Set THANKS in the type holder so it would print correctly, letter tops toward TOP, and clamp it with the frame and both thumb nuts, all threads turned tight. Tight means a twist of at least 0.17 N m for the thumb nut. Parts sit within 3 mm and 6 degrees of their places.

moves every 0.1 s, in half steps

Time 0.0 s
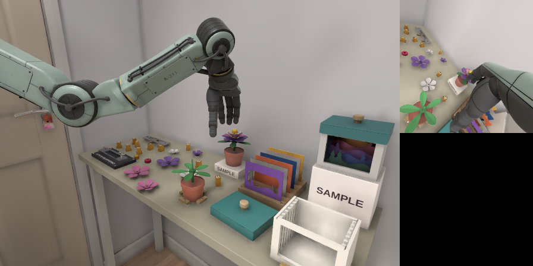C518 R515549420500600500532500595115t519487648i527625649m505626650r484626645e432526388

hold
Rm500498500
Ri497500500m500477498r500488501
Ri495500500m501448482r500451492
Ri493500499m502435455r502430465
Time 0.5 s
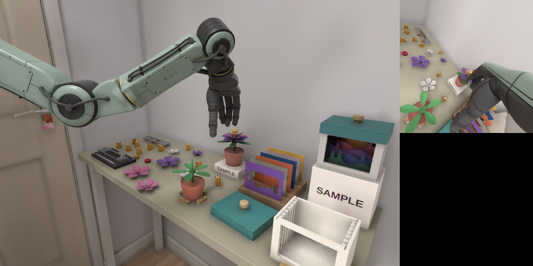C518 R515549420500600500532500595099t519487648i524624649m506586640r483593643e432526388

Rm502453449r503440438
Rm502479464r504471444
Rm501495486
Rm500498492r500500491
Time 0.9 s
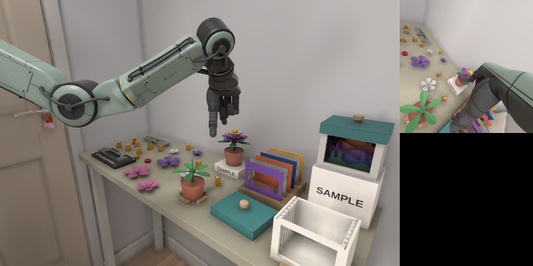C518 R515549420500600500532500595080t520487647i520621650m508552595r487548581e432526388

Rm500500494r500500498
R500494500
R500480500e500482500
R500464500e500464500
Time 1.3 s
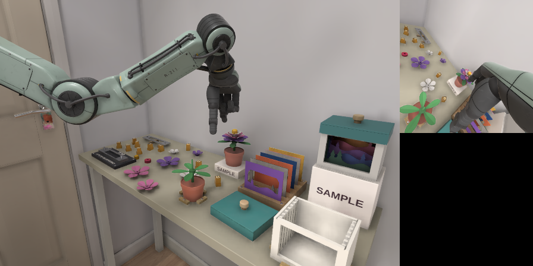C518 R516546420500600500532500595081t520487647i520621650m508553590r487548580e432524388

R500452500e500456500
R497452501e502458501
R497458501e500460500
R500466500e498462499
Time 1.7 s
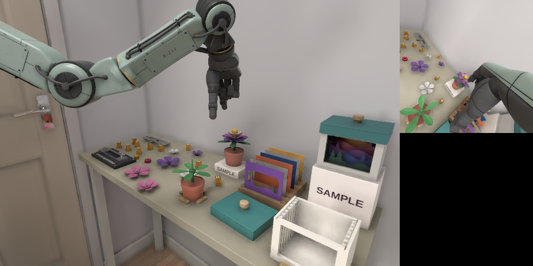C518 R515536420500600500532500595081t520487647i520621650m508553590r487548580e432515388

R500478500e497470501
hold
hold
hold
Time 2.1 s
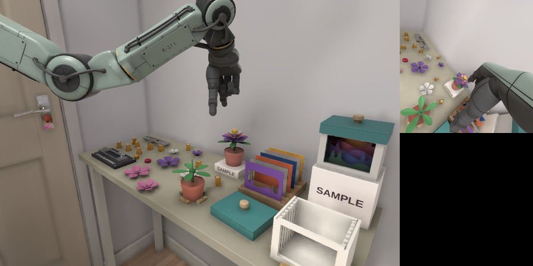C518 R515534420500600500532500595081t520487647i520621650m508553590r487548580e432511388

hold
hold
R486510519500512500500t500503501i500498500
R470522540500526500500t500506501i500494500
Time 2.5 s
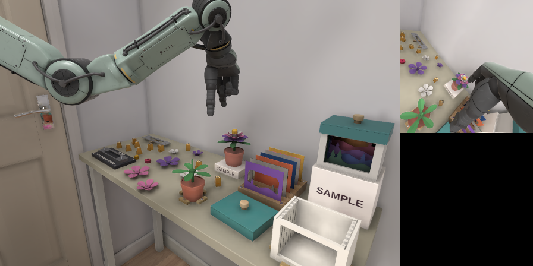C518 R513536422500600500538500592078t520488648i520617651m508553590r487548580e430513389

R457536560500538500500t500509501i500492500
R449542574500546500500t500511500i500493499
R443546580500552500500t500511500i500493499
R440546580500554500500t500511500i500492500
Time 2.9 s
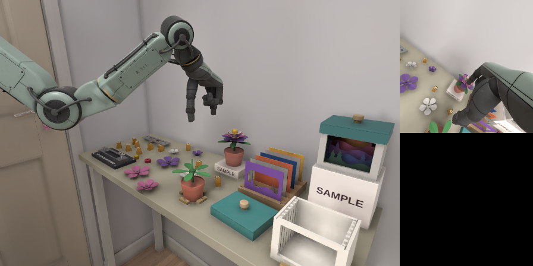C518 R502545439500600500569500572059t520502649i520608650m508553590r487548580e415530398

R441546583500552500500t500510500i500490500
R441546583500552500500t500511500i500489500
R441548583500554500500t500511500i500489500
R441548583500554500500t500511500i500489500
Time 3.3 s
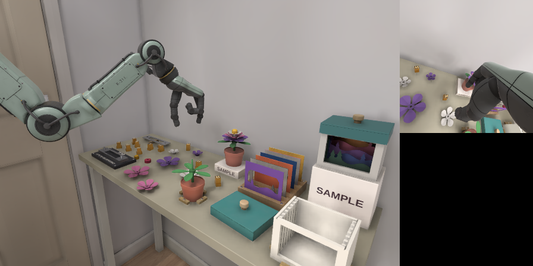C518 R489555457500600501592500538040t520515649i520594650m508553590r487548580e398542409

R442546581498554499500t500510500i500489500
R443546582498554499500t500509500i500489500
R442548584500552500500t500509500i500495500
R442548581500552500500t500510500i500495500
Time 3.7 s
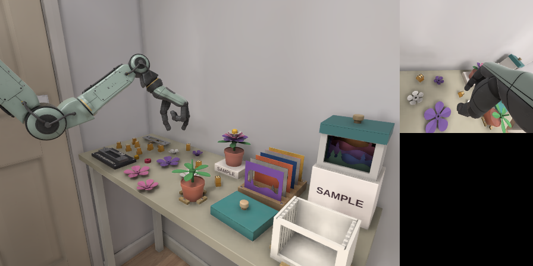C518 R476566475500600500600500498023t520526649i520584650m508552590r487548580e386545419

R442546581499554502500t500501499i500495499r500500499
R443544582500554500500t501512497i502483496m500500497r500501497
R445544579500550500500t500501500i500498500m501500500r499500500
R449542574502548501500t500501501m500500501r500500501
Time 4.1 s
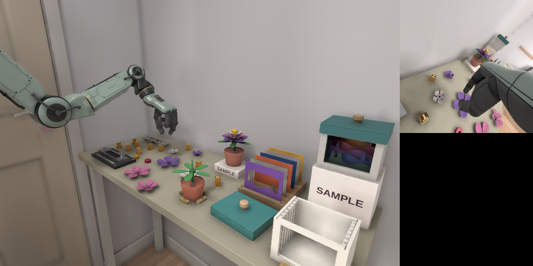C518 R463576493500600500591500459011t520533648i521575649m508552588r486548579e382540434

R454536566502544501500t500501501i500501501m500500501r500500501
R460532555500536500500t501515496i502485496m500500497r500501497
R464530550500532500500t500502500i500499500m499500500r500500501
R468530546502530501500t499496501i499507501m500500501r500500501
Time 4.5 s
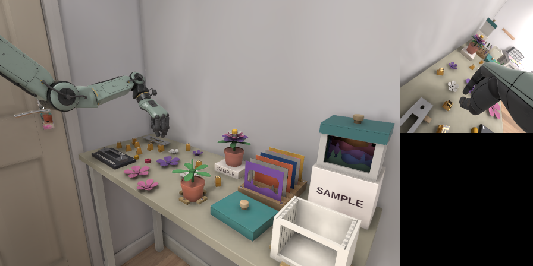C518 R454584506501600500576499435004t520539647i522571648m508552588r487549579e383530448

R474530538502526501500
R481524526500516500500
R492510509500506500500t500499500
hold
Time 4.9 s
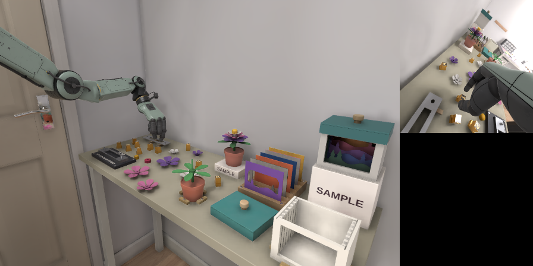C518 R451588510501600500569499427014t519533649i521580650m508552589r487549580e384522455

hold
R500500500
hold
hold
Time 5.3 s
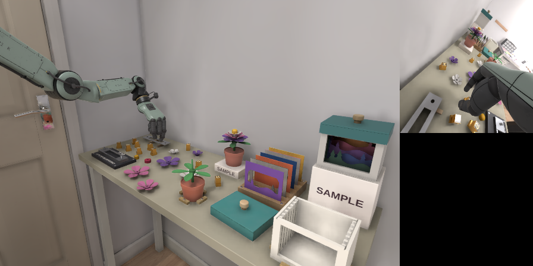C518 R451588510500600500569500428014t519533648i521580650m508552589r487549580e384522455

hold
R488494481
R475488461
R469494455
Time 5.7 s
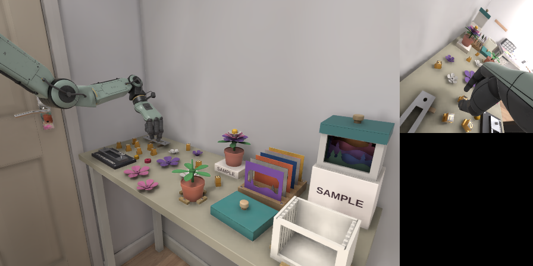C518 R447586505500600500569500428014t519533648i521580650m508552590r487549580e381528450

R471508456499500502500
R478512467499500502500
R492506486
hold
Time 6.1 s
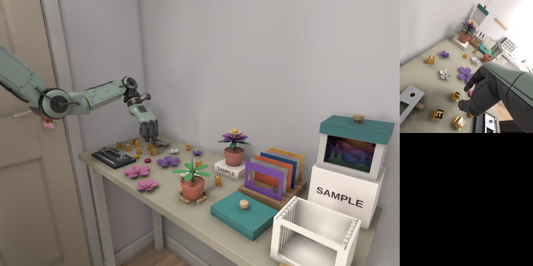C518 R444588499500600500569500428014t519533648i521580650m508552590r487549580e377536444

R500500500
hold
hold
R500502500
R507514500
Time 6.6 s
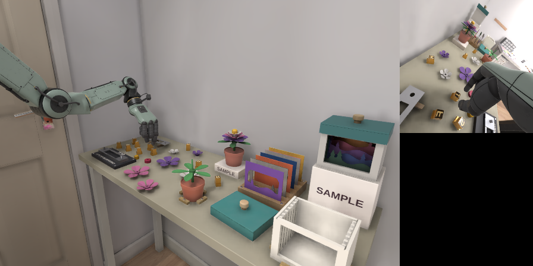C518 R444589499500600500569500428014t519533648i521580650m508552590r487549580e377535444

R513528499
R513536499
R510536499
R504534500
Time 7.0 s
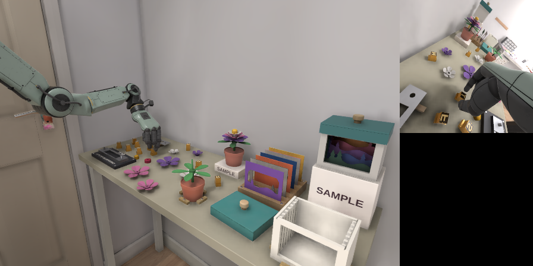C518 R446597499500600500569500428014t519533648i521580650m508552590r487549580e379534445

R502530501
R500518500
hold
hold
hold
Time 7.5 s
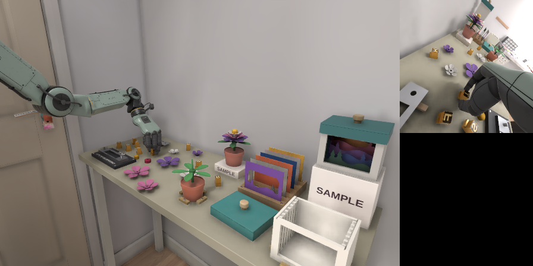C518 R447600499500600500569500428014t519533648i521580650m508552590r487549580e379534445

hold
R500504500
R500506500
R500506500
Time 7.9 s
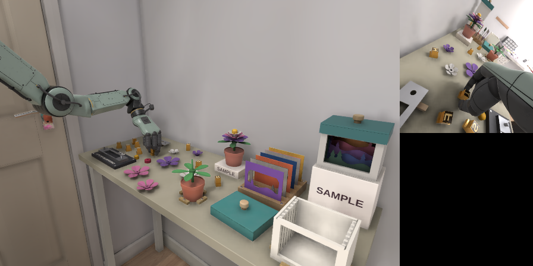C518 R447601499500600500569500428014t519533648i521580650m508552590r487549580e379534445

R500504500
R500504500
R500506500
R500506500
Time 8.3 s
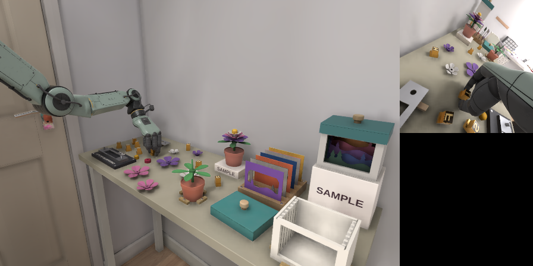C518 R447601499500600500569500428014t519533648i520580650m508552590r487549580e379534445

R500500500
hold
hold
hold
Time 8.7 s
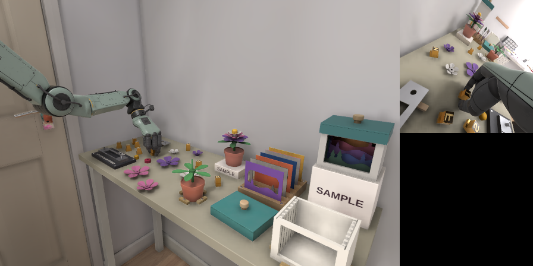C518 R447601499500600500569500428014t519533648i521580650m508552590r487549580e379534445

hold
hold
R500502500i499500501
R500504500
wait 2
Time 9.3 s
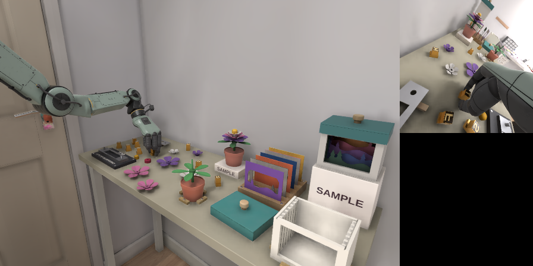C518 R447601499500600500569500428014t519533648i520579650m508552589r487549580e379534445

hold
R498496499
R498486499t500501500i500497500
R500482500t500505500i501493499
R500486500i501492499
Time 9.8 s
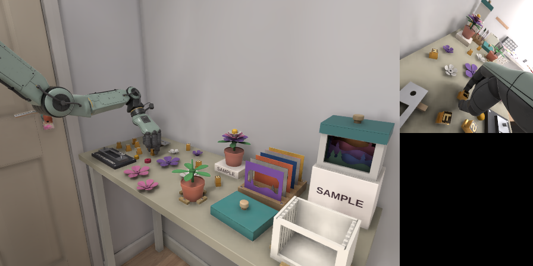C518 R446599499500600500569500428011t519534649i521576650m508552589r487549580e379534445

R500492500t500504500i501494500
Rt500504500i500496500
Rt500501500i500499500
Rt501507498i501493497m500500498r500500498
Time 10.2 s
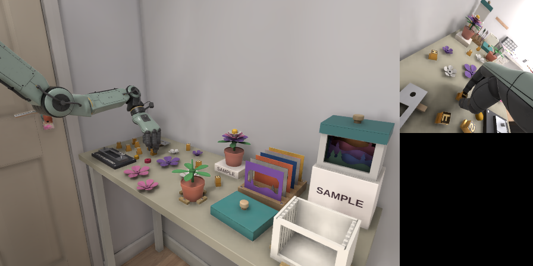C518 R447598499500600500569500428006t519537649i521572650m508552589r487549580e379534444

R500496500500498500500t501512496i502488495m500499496r500500496
R500474500500496500500t501514496i502486495
R497452498500490500500t501515496m500500496r500500496
R489454495500474500500i502487496m500500496r500500497
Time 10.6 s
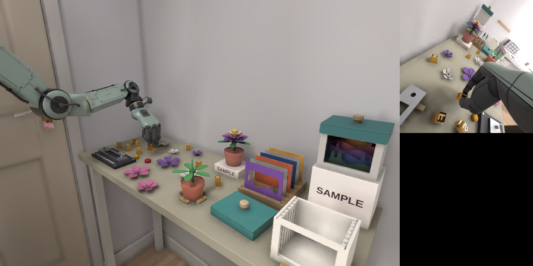C518 R446591499500600500574500433003t519539648i521571650m508552585r487549575e378536443

R482468491500456500500t502514496m500500496r500500497
R479476489500446500500m500500496r500501497
R474484488500438500500
R471494486500428500500i502486495m500500496r500501497
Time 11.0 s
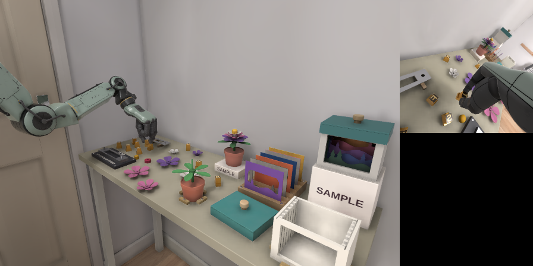C518 R441587497499600500596500471003t519539648i521571650m508552580r487550571e370546431

R469498485500422500500
R469500485500422500500m500501497r500501497
R470500484500424500500
R472500485502426501500
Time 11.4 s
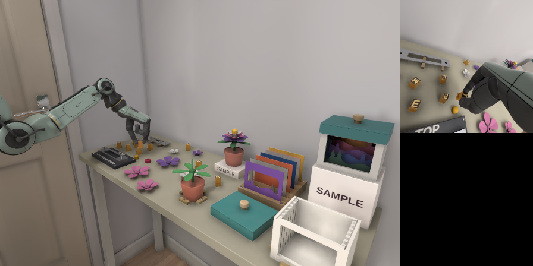C518 R434586493500600499595500530004t519539648i521571650m508553577r487551568e362554414

R472502487502428501500m500501499r500501499
R472502487502432501500
R474500488502434501500
R475500487502434501500
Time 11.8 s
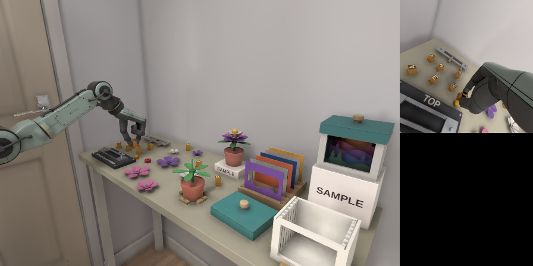C518 R428586491501600500567500574004t519539648i521571650m508554576r487552568e359557404

R475502487499432502500
R472502487499432502500
R472500487501430503500
R472500487501428503500
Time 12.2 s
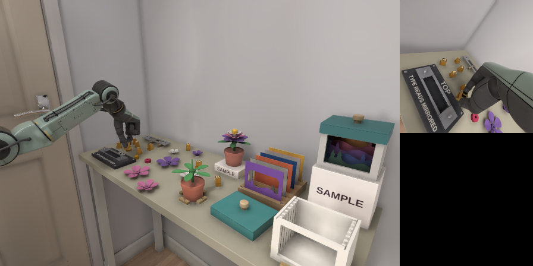C518 R422586488501600500520500598004t519539648i521571650m508554576r487552568e360557401

R472500487499426502500
R471502486499422502500
R469502485498418503500
R467504484498418503500
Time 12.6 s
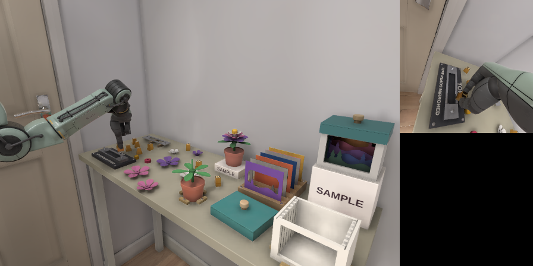C518 R415587484502600500460500592004t519539648i521571650m508554576r487552568e367555405

R474506486498428503500
R480510490498444503500
R487510494498466503500
R495504497499486502500
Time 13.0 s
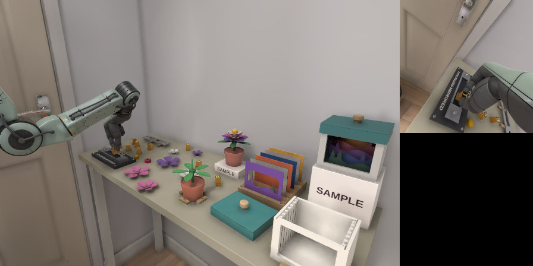C518 R411589483501600500430500572004t519539648i521571650m508554576r487552568e372553410

hold
hold
R500500500
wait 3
R502504501
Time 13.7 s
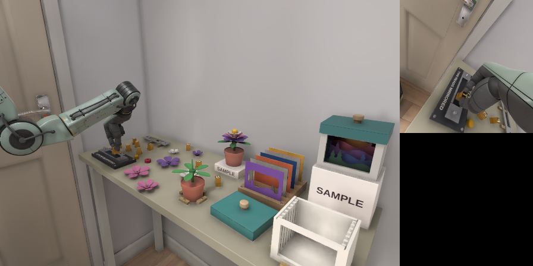C518 R411589482500600500430500572004t519539648i521571650m508554576r487552568e372553410

R504510505497502501500
R504510505
R502510501
R500512500
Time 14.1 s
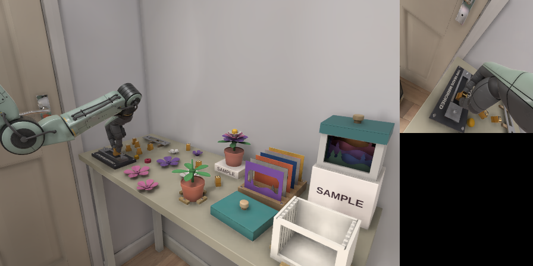C518 R412591483500600499431501572004t519539648i521571650m508554576r487552568e373552411

R498514499
R498512499
R500512500
R500510500
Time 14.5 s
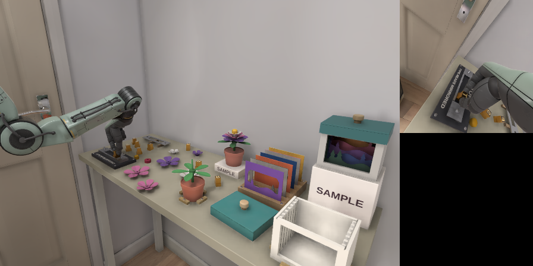C518 R412594483500600499431501572004t519539648i521571650m508554576r487552568e372553410

R500508500
R500504500
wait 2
R500502500t501507498i501493498
R500504500t499500500i500499500
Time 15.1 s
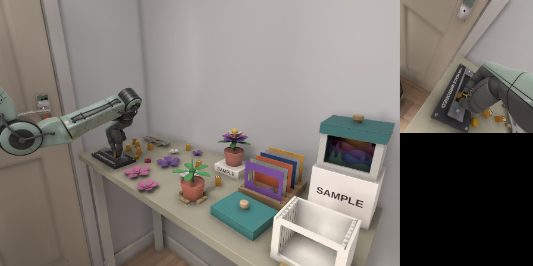C518 R412595483500600499431501572004t519539648i521571650m508554576r487552568e372553410

Rt500499500i500501500
R500502500
R500498500t501500500i500501500
R500496500t501499500i500501500
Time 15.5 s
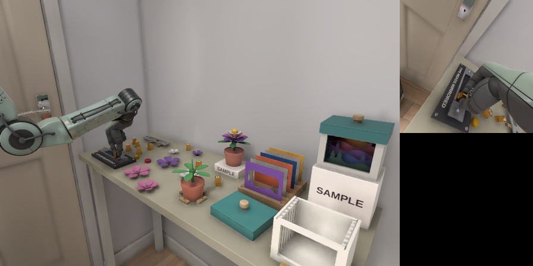C518 R412595483500600499431501572007t519537649i521572650m508554576r487552568e372553410

R500490500t500498500i499502500
R500484500
R500478500i500502500m500500501r500499501
R502476501i500502500m500498504r500498506
